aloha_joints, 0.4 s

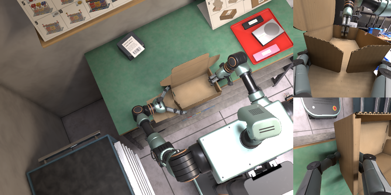R joints 3 -3 97 24 -98 -82, 443 -116 850, 3 45 -89, 6 89 45, 5, tips 0 -11 143, 12 10 145, -12 11 145. L joints 14 10 51 87 -91 -20, 451 100 849, 0 -98 -19, -100 -2 8, 126, tips 0 92 135, 12 -80 143, -12 -82 142. Torso joints 801. Base. Camera -18 260 2571, 30 0 -95, -41 -90 -13
[0.246, 0.170, 0.896, 1.526, -1.595, -0.353, 1.00, 0.000, 0.092, 0.135, 0.012, -0.080, 0.143, -0.012, -0.082, 0.142, 0.061, -0.054, 1.691, 0.414, -1.708, -1.435, 0.04, 0.000, -0.011, 0.143, 0.012, 0.010, 0.145, -0.012, 0.011, 0.145, 0.801, 0.000, 0.000, 0.000]

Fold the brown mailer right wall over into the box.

[0.250, 0.169, 0.889, 1.523, -1.597, -0.349, 1.00, 0.000, 0.090, 0.136, 0.012, -0.077, 0.144, -0.012, -0.081, 0.142, 0.057, -0.069, 1.680, 0.373, -1.697, -1.446, 0.00, 0.000, 0.011, 0.131, 0.012, -0.006, 0.137, -0.012, -0.007, 0.136, 0.801, 0.000, 0.000, 0.000]
